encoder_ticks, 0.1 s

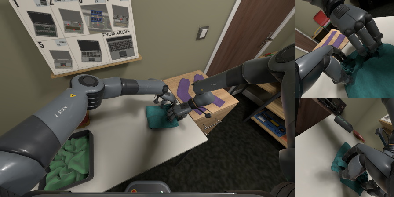R joints 98 50 -139 85 -161 -46 -129, 484 -170 35, -1 18 -98, -13 98 18, 34, tips 17 22 123, 26 72 125, 6 72 124, -15 72 121. L joints 81 15 -97 61 118 -33 -39, 589 -137 31, 0 0 -100, -11 99 0, 62, tips 17 -8 124, 27 -85 125, 6 -86 125, -16 -86 121. Torso joints 737. Base. Head 0 49. Camera 129 0 639, 66 0 -75, 0 -100 0
3161,2618,471,3010,215,1530,580,34,17,22,123,26,72,125,6,72,124,-15,72,121,2975,2214,949,2737,3391,1678,1607,62,17,-8,124,27,-85,125,6,-86,125,-16,-86,121,737,0,0,2048,2048,2602

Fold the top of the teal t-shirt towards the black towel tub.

3160,2617,471,3010,215,1530,580,34,17,22,124,26,71,125,6,73,125,-15,72,121,2974,2214,950,2736,3391,1678,1606,62,17,-8,124,27,-86,125,6,-85,125,-16,-85,121,737,0,0,2048,2049,2602
